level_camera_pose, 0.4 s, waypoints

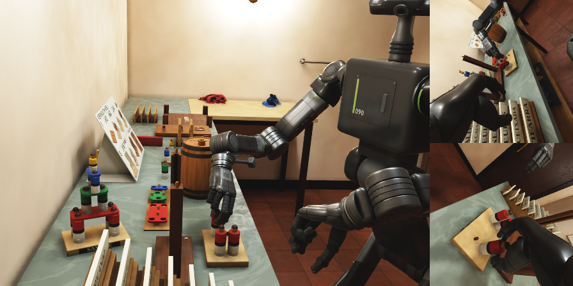R 33 522 1033, -29 94 -18, 29 -9 -95, 42, tips 15 18 125, 24 75 126, 7 75 126, -10 41 65, -21 39 59. L 203 421 682, -35 94 -4, 37 10 -92, 42, tips 15 -18 125, 24 -75 125, 6 -76 126, -10 -40 66, -21 -40 59. Base. Camera 602, 1 28 96, 100 -5 0
R508630508471594482529491405042t500500500i500500500m500500500r500500500l500500500 L551605421465594496537510408042t500500500i500500500m500500500r500500500l500500500 B500500500

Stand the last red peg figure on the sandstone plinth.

R508625509471594482529491405044t500499500i500501500m499501500r500499501l500501501 L551605421465594496537510408043t500501500
